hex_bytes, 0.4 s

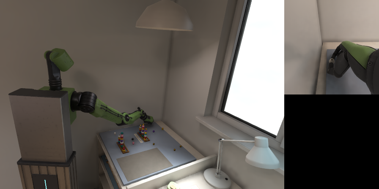R 117 831 1515, -5 86 51, 99 -3 13, 6, tips 18 31 107, 18 60 109, 7 44 68, -10 41 60. Base. Camera 1624, 2 33 94, 100 -7 0

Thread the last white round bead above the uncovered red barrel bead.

8098037EC800800800FA98008008008008008008008007F380080D7F4800800800
